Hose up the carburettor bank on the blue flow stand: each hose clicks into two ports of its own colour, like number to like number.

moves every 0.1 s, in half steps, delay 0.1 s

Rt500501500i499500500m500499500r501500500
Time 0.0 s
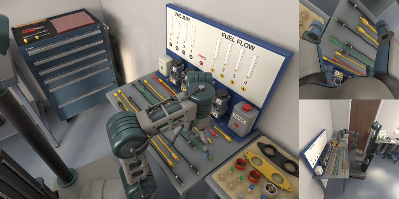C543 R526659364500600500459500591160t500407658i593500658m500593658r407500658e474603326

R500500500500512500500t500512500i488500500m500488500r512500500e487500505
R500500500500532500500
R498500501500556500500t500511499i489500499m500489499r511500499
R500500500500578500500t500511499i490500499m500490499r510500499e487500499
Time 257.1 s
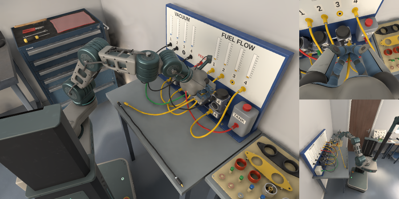C543 R550638405563572528480551416005t500492659i511500660m500516657r484500657e441590407

R585528551505470481500
R569526540503482488500
R553516532503490492500
R529508518
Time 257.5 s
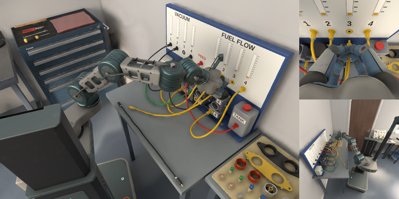C543 R566643416564565542501554416005t500492659i511500660m500516657r484500657e458599401

hold
hold
hold
hold
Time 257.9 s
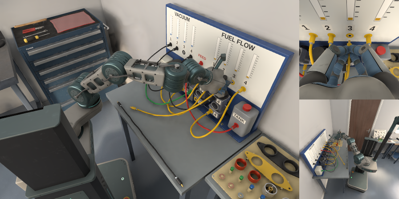C543 R568643417564564543502554416005t500492659i511500660m500516657r484500657e461601401

hold
R511500506497500503500
R520502511496500506500
R523502512
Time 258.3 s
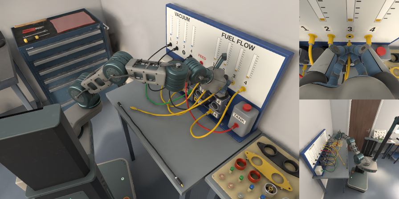C543 R569643418563565542502553416005t500492659i511500660m500516657r484500657e462601401

R517500510499500503500
R514498512
R514500512
R508500509
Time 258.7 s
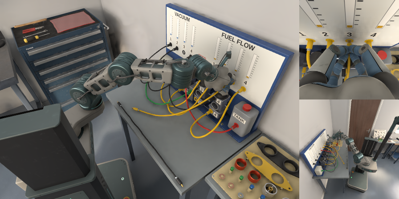C543 R573644420562567542500553415004t500492659i511500660m500516657r484500657e466603401

Ri487500493
R504500505
hold
R505500507
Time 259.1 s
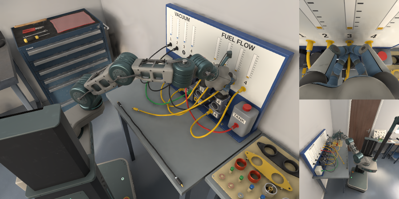C543 R573643421562567542500553415004t500492659i511500660m500516657r484500657e467603401

R511500511
R518500516
R522500521
R524500527
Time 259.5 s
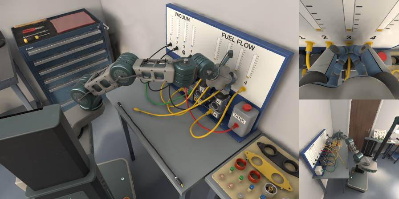C543 R575643421561567541500552415005t500492659i511500660m500516657r484500657e468603401

R520502522
R517500519
hold
hold
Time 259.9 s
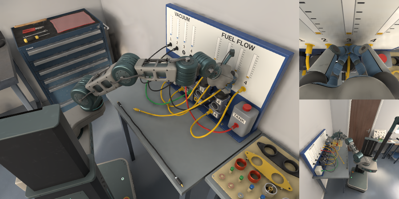C543 R576643422561568541499552415005t500492659i511500660m500516657r482500657e469604401

hold
R506502508t500507496i490500494m500493497r507500497
R499502498t500498498i499500496m500499499r502500498
R497498497t500488499i509500498m500505501r496500500
R497494497t500485499i512500498m500507500r494500500
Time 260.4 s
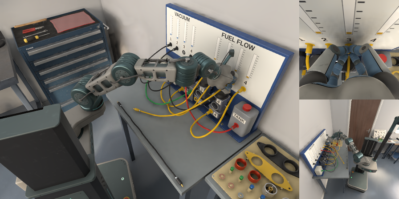C543 R575643422562567542501552415007t500491658i512500659m500516657r482500657e468603401

R489482494m500508501r494500501
R477470486500498500500i506500500m500504501
R452462468494492502500m500502500r499500500
R430464452487486505500e468474477
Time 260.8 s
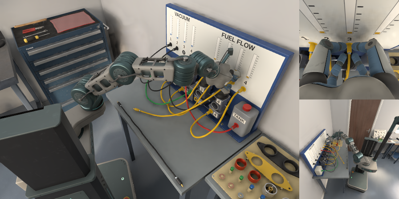C543 R573639420561567542501553415027t500477657i523500657m500523658r477500657e467601400

R409480445480474509500
R398498448474464511500
R393510463470454511500
R392516485468448511500e474464489
